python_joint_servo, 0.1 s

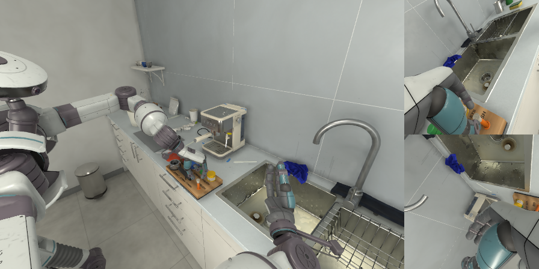R joints 115 91 -111 89 25 54 -117, 682 -590 325, 52 48 70, 47 53 -71, 36, tips 21 30 153, 34 86 155, 9 86 155. L joints 116 13 -103 108 51 -61 73, 623 -232 114, 4 -2 -100, -81 58 -5, 12, tips 22 -35 153, 23 -81 155, 8 -54 93. Torso joints 487. Base. Camera 217 -811 696, 55 71 -45, 77 -63 -5
right.servo_j([2.008, 1.595, -1.942, 1.555, 0.438, 0.939, -2.040])
right.gripper.move(0.036)
right.move_thumb(0.021, 0.030, 0.153)
right.move_index(0.034, 0.086, 0.155)
right.move_middle(0.009, 0.086, 0.155)
left.servo_j([2.025, 0.234, -1.798, 1.893, 0.886, -1.069, 1.281])
left.gripper.move(0.012)
left.move_thumb(0.022, -0.035, 0.153)
left.move_index(0.023, -0.081, 0.155)
left.move_middle(0.008, -0.054, 0.093)
torso.move(0.487)
base.move(0.000, 0.000, 0.000)

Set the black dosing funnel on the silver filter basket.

right.servo_j([2.010, 1.595, -1.940, 1.555, 0.435, 0.937, -2.037])
left.servo_j([2.036, 0.236, -1.792, 1.893, 0.905, -1.071, 1.273])
left.move_thumb(0.021, -0.035, 0.153)
torso.move(0.486)
